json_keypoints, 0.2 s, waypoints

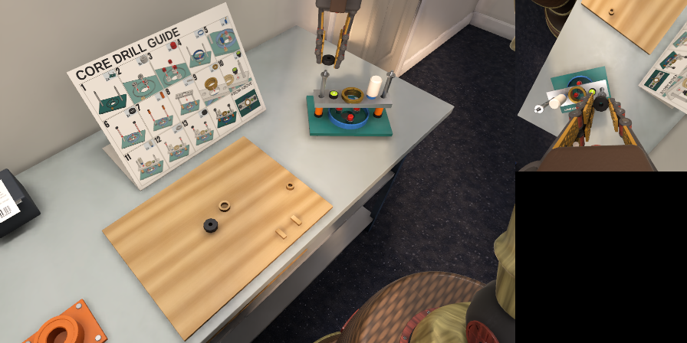R 597 -341 204, -1 1 -100, 81 58 0, 30. Camera 170 294 700, 46 -42 -78, -69 -72 -1
{"arm": {"points": [598.1, -341.8, 324.5, 577.1, -355.2, 204.5, 617.5, -326.3, 204.5]}}

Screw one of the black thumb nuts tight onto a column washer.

{"arm": {"points": [596.6, -338.8, 318.1, 580.1, -350.1, 198.0, 613.3, -326.9, 198.1]}}
